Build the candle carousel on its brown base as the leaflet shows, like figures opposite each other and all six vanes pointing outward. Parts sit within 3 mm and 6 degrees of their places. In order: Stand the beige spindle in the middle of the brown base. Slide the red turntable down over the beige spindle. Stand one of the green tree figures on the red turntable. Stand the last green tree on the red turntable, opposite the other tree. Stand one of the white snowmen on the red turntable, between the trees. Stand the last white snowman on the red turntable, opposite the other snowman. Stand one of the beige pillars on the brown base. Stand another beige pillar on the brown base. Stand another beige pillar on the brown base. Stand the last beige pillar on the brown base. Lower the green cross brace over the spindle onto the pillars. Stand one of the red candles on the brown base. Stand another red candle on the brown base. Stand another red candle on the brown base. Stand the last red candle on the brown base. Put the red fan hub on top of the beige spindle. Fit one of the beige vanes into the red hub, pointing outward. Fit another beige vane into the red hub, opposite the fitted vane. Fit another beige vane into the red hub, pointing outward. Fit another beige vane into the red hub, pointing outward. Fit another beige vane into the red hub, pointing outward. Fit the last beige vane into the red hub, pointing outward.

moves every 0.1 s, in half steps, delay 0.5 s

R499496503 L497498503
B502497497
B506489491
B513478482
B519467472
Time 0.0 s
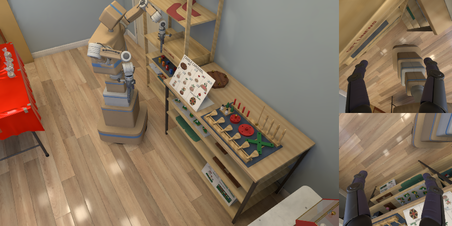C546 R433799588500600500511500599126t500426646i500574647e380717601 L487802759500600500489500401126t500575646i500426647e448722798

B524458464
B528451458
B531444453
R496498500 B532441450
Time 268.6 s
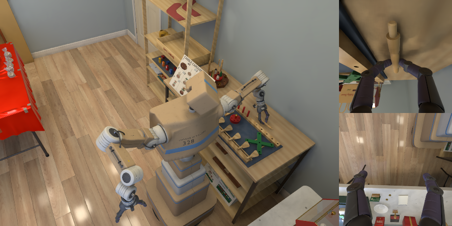C546 R458798371500600500586500552126t500426646i500574647e435717419 L690849568530583453585500553013t500515645i500485646e653748572

hold
L498500502
L498498500i500509497
hold
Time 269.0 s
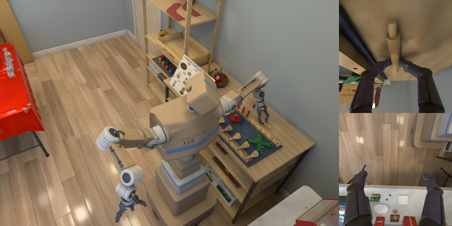C546 R458798371500600500586500552126t500426646i500574647e435717419 L690850568530583453585500553013t500515645i500485646e653749573

hold
hold
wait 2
Lt500496498i500506498
Lt500499500i500501500
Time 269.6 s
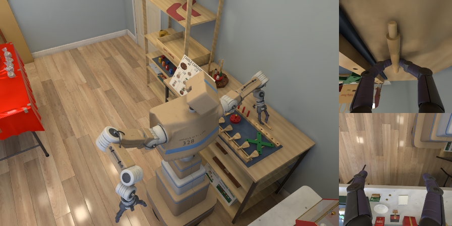C546 R458798371500600500586500552126t500426646i500574647e435717419 L690850568530583453585500553013t500515645i500485646e653749573

Lt500502500i500498500
Lt500504500i500496500
Lt500507500i500493500
Lt500508500i500492500
Lt500508501i500491501
Lt500506501i500493501
Lt500504501i500494501
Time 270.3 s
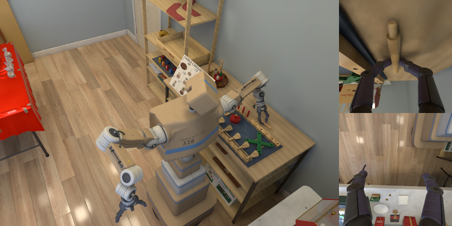C546 R458798371500600500586500552126t500426646i500574647e435717419 L690850568530583453585500553016t500516645i500484646e653749573

Li500496501
L498496502t500497499i500504499
L498494502504500502500t500491498i500512497
L500490500510500506500t500486496i500519494
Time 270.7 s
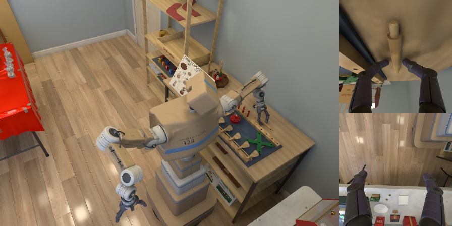C546 R458798371500600500586500552126t500426646i500574647e435717419 L690850568530583453585500553032t500525646i500477646e653749573

L502486498520500514500t500501501i500498501
L502484496530500520500
L502486494542500527500i500489504
L502490492552500533500i500495501
L504492490558500535500
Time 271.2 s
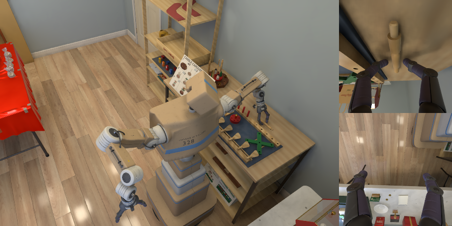C546 R458798371500600500586500552126t500426646i500574647e435717419 L690850568530583453585500553029t500524645i500478646e653748572

L504496490558502535500
L504496492558500537500e540518383
L504498492556498535500e540542381
L504500492552500531500
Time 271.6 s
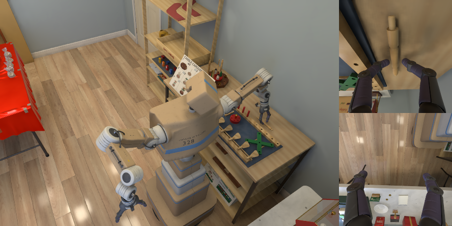C546 R458798371500600500586500552126t500426646i500574647e435717419 L690848568518594471585500553029t500524646i500478646e654737564

L504502494542500527500
L502500496528500518500
L500500500516500510500
L498498500508500504500
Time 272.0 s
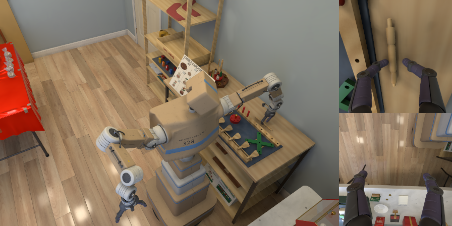C546 R458798371500600500586500552126t500426646i500574647e435717419 L691848567494599510585500553032t500524646i500476646e661733543

L498498500504500502500e504510500
hold
hold
hold
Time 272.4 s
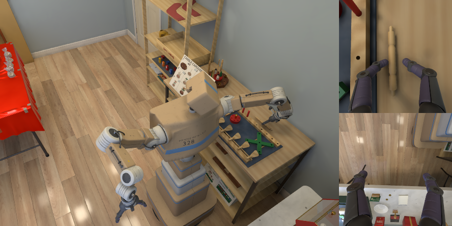C546 R458798370500600500586500552126t500426646i500574647e434717420 L691848567475589539585500553032t500524646i500476646e666744525

hold
hold
L494498500
L490498498
